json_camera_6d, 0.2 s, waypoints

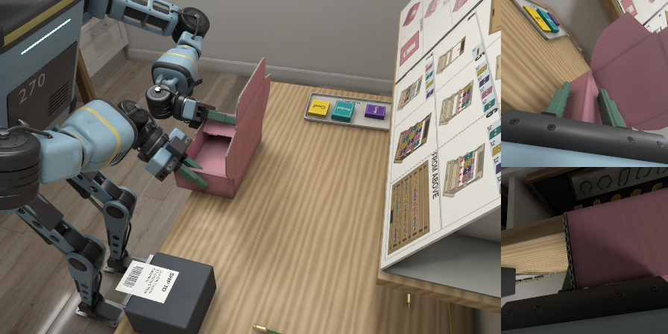R -105 31 912, 75 61 25, 30 -66 69, 9. L -40 -118 1037, 95 26 -17, -19 6 -98, 46. Base. Camera 682, -3 -73 -69
{"right": {"position": [-0.105, 0.031, 0.912], "rotation": [-0.585, 0.445, 0.679, 0.302, -0.657, 0.691], "gripper": 0.009}, "left": {"position": [-0.040, -0.118, 1.037], "rotation": [0.244, -0.964, -0.105, -0.188, 0.059, -0.980], "gripper": 0.046}, "base": [0.000, 0.000, 0.000]}

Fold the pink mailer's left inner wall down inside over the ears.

{"right": {"position": [-0.106, 0.029, 0.915], "rotation": [-0.581, 0.458, 0.673, 0.283, -0.662, 0.694], "gripper": 0.000}, "left": {"position": [-0.039, -0.115, 1.037], "rotation": [0.267, -0.928, -0.261, -0.186, 0.216, -0.959], "gripper": 0.036}, "base": [0.000, 0.000, 0.000]}
